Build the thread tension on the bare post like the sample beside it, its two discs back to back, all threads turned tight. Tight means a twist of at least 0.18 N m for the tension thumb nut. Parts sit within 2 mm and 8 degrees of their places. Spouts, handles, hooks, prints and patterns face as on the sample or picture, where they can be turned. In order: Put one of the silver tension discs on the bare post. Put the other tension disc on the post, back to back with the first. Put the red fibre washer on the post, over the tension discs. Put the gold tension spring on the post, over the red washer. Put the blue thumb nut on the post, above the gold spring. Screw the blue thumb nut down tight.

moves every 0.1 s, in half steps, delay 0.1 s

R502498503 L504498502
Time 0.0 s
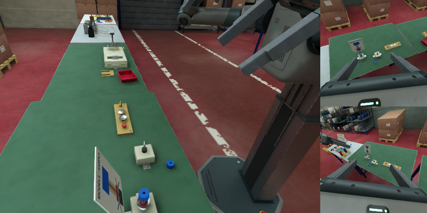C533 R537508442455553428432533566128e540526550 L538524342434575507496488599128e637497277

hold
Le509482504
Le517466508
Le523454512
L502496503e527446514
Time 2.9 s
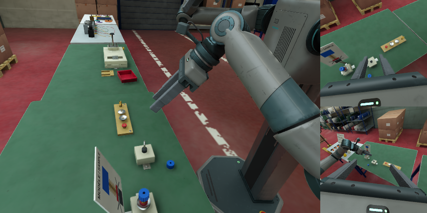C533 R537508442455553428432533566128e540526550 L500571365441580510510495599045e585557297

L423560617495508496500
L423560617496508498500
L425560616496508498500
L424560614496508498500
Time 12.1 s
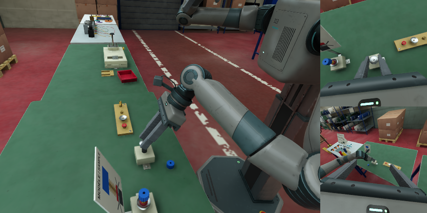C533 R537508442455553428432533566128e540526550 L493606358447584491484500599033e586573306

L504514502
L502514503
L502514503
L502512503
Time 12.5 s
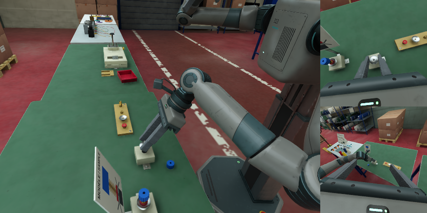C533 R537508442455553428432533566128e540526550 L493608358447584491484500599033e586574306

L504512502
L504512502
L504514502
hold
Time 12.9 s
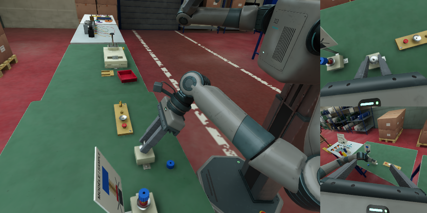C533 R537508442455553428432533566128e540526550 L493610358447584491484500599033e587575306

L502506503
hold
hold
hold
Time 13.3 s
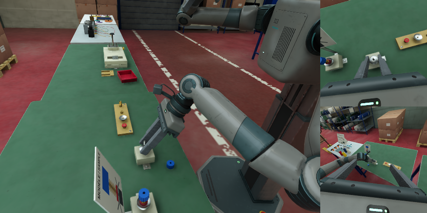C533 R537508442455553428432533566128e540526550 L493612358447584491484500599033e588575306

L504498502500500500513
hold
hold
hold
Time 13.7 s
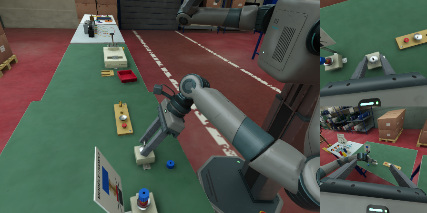C533 R537508443455553428432533566128e540526550 L493612358447584491484500599046e588575306

L500494500
L500478500
L501456502
L500426507500504500500
L494408518500508500500
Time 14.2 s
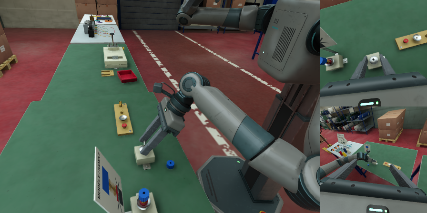C533 R537508443455553428432533566128e540526550 L493610358447584491484500599046e587574306

L475416548500512500500
L455444581500514500500
L440474606500516500500
L433492620500518500500
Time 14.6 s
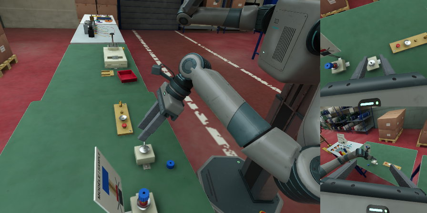C533 R537508442455553428432533566128e540526550 L490598364446584494489500599046e580571309

L430500624500520500500
L430502627500520500500
L431502626500520500500
L431506626500518500500
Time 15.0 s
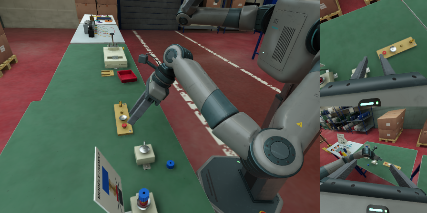C533 R536508443455553428432533566128e540526550 L479598382447585499498500600046e566572323

L436518618500518500500
L444536604501518502500
L461558575501516502500
L478572544501512502500
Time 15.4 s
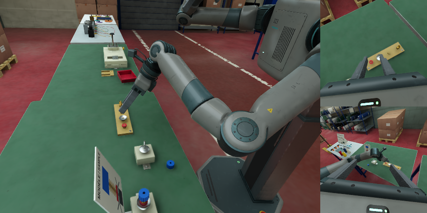C533 R536508443455553428432533566128e540526550 L469600401447585504508501600046e557572338

L493574519
L500568504
L503552501
L502536499
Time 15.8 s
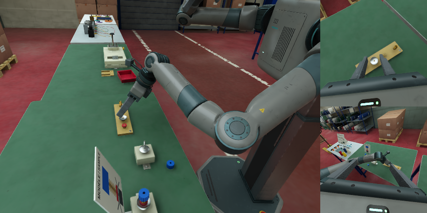C533 R537508443455553428432533566128e540526550 L466611406447585507513500599046e557576342

L502520499
hold
hold
hold
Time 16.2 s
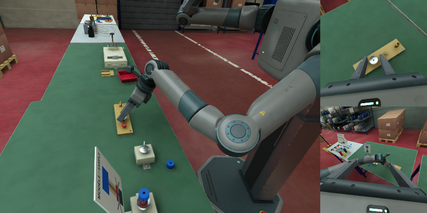C533 R537508443455553428432533566128e540526550 L466616407447585507513500599046e559578342

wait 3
L502498499
hold
hold
L503498498500502500483
hold
L502498496
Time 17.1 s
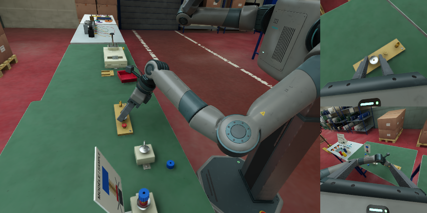C533 R537508443455553428432533566128e540526550 L466616406447585507514500599033e559578342

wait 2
L502498499500500500495
L502494499
L502482499
L502462499500498500500
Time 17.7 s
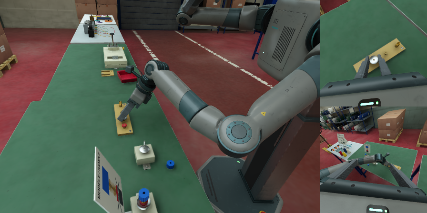C533 R537508443455553428432533566128e540526550 L466616406447585507514500599032e559578341

L503436498500494500500
L511414487500490500500
L522398468500486500500
L537404438500482500500
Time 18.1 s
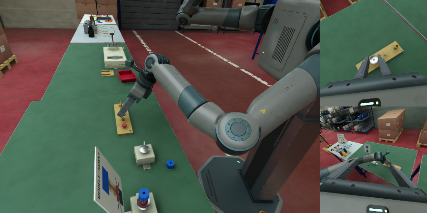C533 R536508443455553428432533566128e540526550 L466609405447585506512500599032e557575341

L554428409500480500500
L567458387500478500500
L574480375500478500500
L577492372499478498500
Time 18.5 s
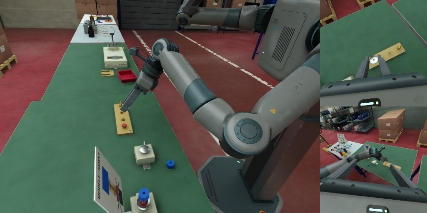C533 R537508443455553428432533566128e540526550 L472596394446584501502500600032e559571332

L577496372499478498500
L574498378499480498500
L570498388500480500500
L562504402500484500500
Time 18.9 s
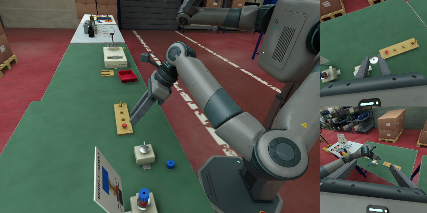C533 R537508443455553428432533566128e540526550 L484595374447584495491500600032e570571317

L550512421
L537520442
L523528465
L511526484
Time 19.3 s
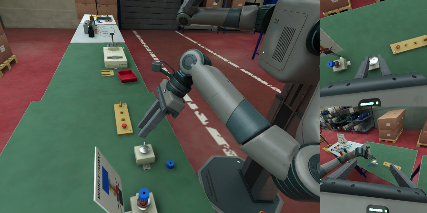C533 R537508443455553428432533566128e540526550 L492597360447584492484500599032e581570307

hold
hold
L503500501
hold
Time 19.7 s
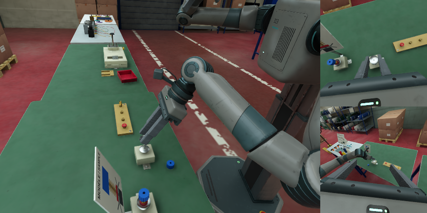C533 R536508443455553428432533566128e540526550 L493601358447585491484500599032e584571305

hold
hold
hold
L502498503
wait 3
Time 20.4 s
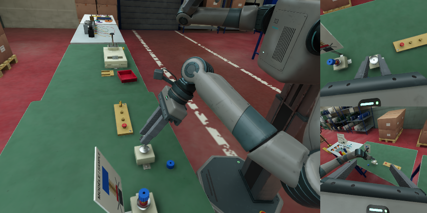C533 R537508443455553428432533566128e540526550 L493601358447585491484500599032e584571305

L501500502
L501502502
L501508502
L503510501
L503512501
L503512501
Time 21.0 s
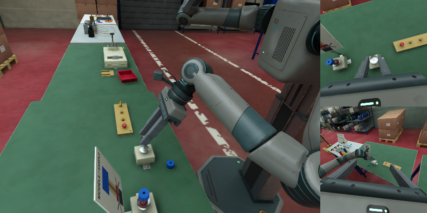C533 R537508443455553428432533566128e540526550 L493602358447585491484500599032e584571306

L504516502
L503522501
L500500500500500500500
L503498501501500497500
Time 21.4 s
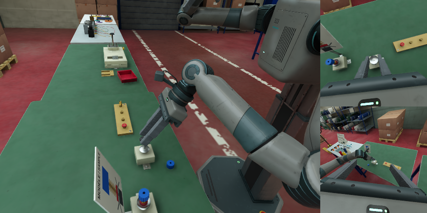C533 R537508443455553428432533566128e540526550 L493602358446584491484500599032e585572306

hold
hold
hold
hold
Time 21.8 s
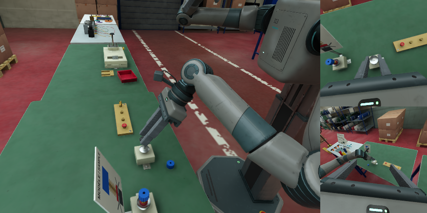C533 R536508443455553428432533566128e540526550 L493602358447584491484500599032e584571306

hold
L503498498
hold
hold
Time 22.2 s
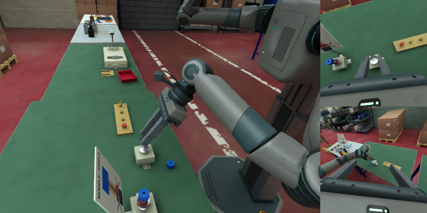C533 R537508443455553428432533566128e540526550 L493602358447584491484500599032e585571306

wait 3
L500498500
L500500500
L501504502
L501510502
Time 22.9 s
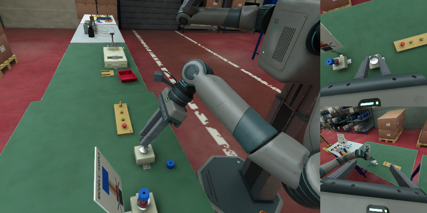C533 R537508443455553428432533566128e540526550 L493602358447584491484500599032e585571305

L503514501
L501514502
L503512501
L501512502
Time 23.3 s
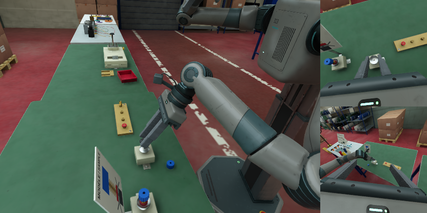C533 R537508443455553428432533566128e540526550 L493604358447584491484500599032e585572305

L503514501
L503514501
L503514501
L503514501
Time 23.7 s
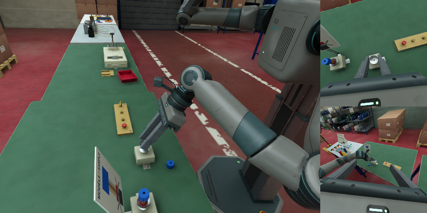C533 R537508443455553428432533566128e540526550 L493606358447584491484500599032e586573306

L501512502
L501512502
L501512502
L503510501
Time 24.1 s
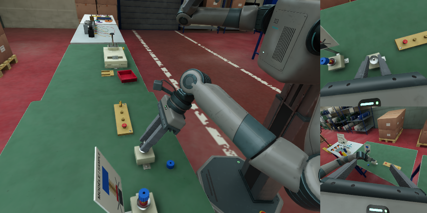C533 R537508443455553428432533566128e540526550 L493609358447584491484500599032e587574306

L503506501
hold
hold
hold
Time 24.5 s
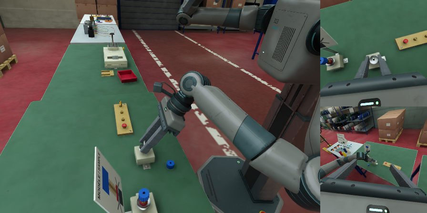C533 R537508443455553428432533566128e540526550 L493610358447584491484500599032e587575306

hold
L501500502499500498514
hold
hold
hold
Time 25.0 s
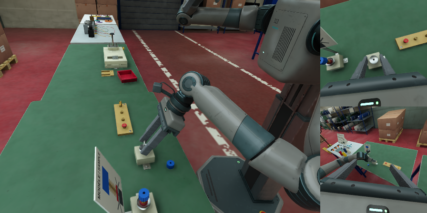C533 R536508443455553428432533566128e540526550 L493611358448585491484500599046e587575306

L503484501
L503464501
L496438509501502502500
L484418528500508500500
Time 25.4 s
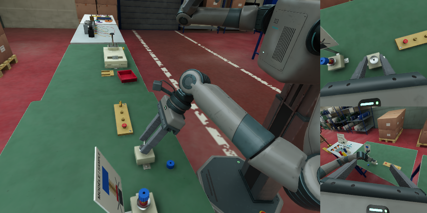C533 R537508443455553428432533566128e540526550 L493608358448585491484500599046e587574306

L466424556500512500500
L443448588500516500500
L427478612500518500500
L420496626500518500500
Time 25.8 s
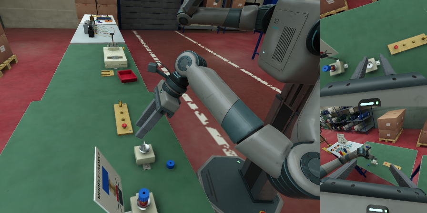C533 R537508442455553428432533566128e540526550 L488598366447585495490500599046e578571310

L419508629500518500500
L420516626500518500500
L433536609500518500500
L450558579500518500500
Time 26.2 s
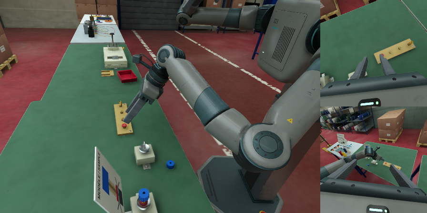C533 R536508443455553428432533566128e540526550 L475600386448585500499500600046e565572325

L472578547500514500500
L489580521501510502500
L500570507
L501552502
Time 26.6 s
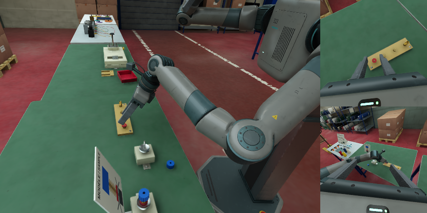C533 R537508443455553428432533566128e540526550 L469612394448585503507500600046e562576333

L503534501
hold
hold
hold
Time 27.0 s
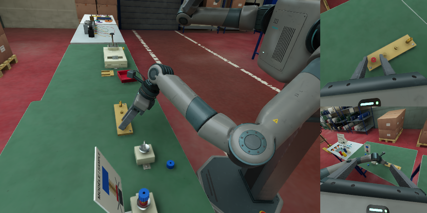C533 R537508443455553428432533566128e540526550 L469616394448585504507500600046e564578333

hold
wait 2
L502498499500500500469
L501498497
hold
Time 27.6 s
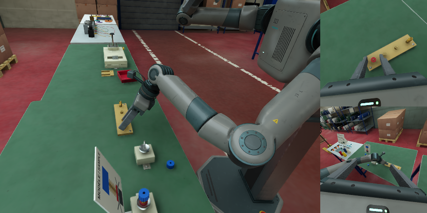C533 R537508443455553428432533566128e540526550 L469617394447585504507500600034e564578333

L500496500
L500486500
L502474499500498500495
L502448499500496500500
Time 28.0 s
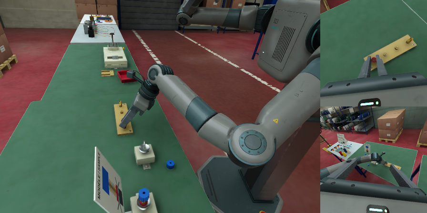C533 R537508443455553428432533566128e540526550 L469616394448585504507500600019e564578333

L506426494500494500500
L517404478500488500500
L532398457500484500500
L551414427500482500500
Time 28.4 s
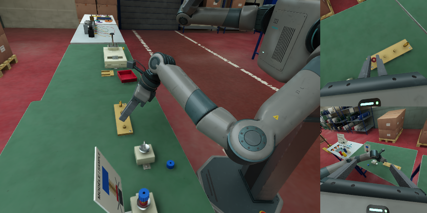C533 R536508443455553428432533566128e540526550 L470605392447585502503500600019e562575333

L567444403500480500500
L577470388500480500500
L581488383499480498500
L578494390499482498500
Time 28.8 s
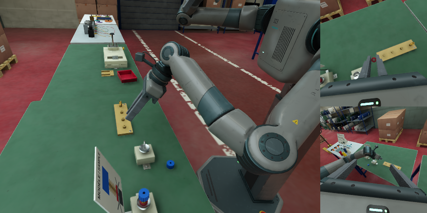C533 R537508443455553428432533566128e540526550 L480596378447585497493500600019e566571323

L573500400499484498500
L561506416499488498500
L548516433
L532524457
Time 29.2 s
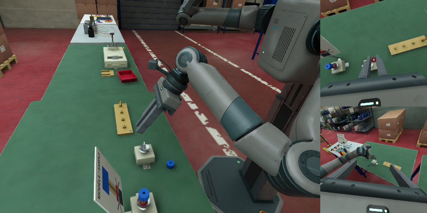C533 R537508443455553428432533566128e540526550 L490596363448585492485500599019e577570310

L519528477500498500500
L510522489
hold
hold
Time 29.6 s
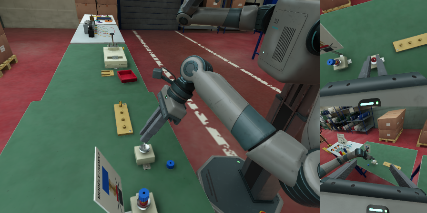C533 R537508443455553428432533566128e540526550 L493600358448585492484500599019e583571306

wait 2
L501498502
L501500502
L501502502
L501504502
L501508502
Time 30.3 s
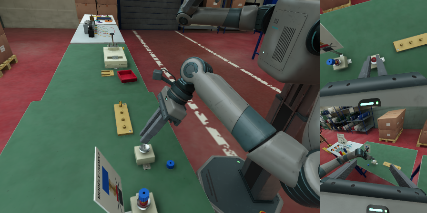C533 R537508443455553428432533566128e540526550 L493601358448585492484500599019e584571306

L501510502
L501510502
L503510501
L503510501
